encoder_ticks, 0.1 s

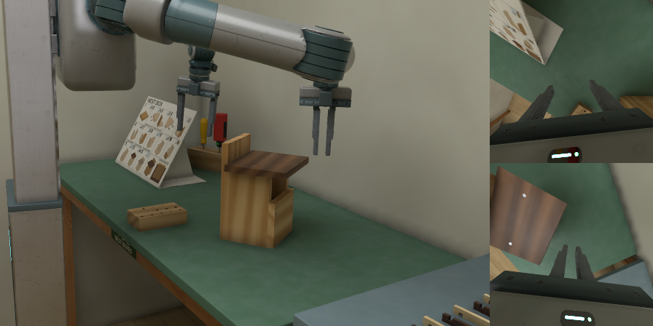R joints 75 42 -83 106 78 -90 0, 586 -216 263, 0 0 -100, 89 -46 0, 20. L joints 96 49 -123 137 73 -74 141, 393 264 236, -4 11 -99, 77 -63 -10, 91. Torso joints 882. Base. Camera -179 -1509 599, 38 89 -25, 92 -38 3
2898,2523,1105,3250,2934,1023,2050,20,3136,2607,653,3606,2884,1202,3648,91,882,0,0,2048

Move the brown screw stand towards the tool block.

2897,2524,1105,3251,2933,1024,2051,20,3048,2481,651,3600,2795,1225,3686,91,883,0,0,2048
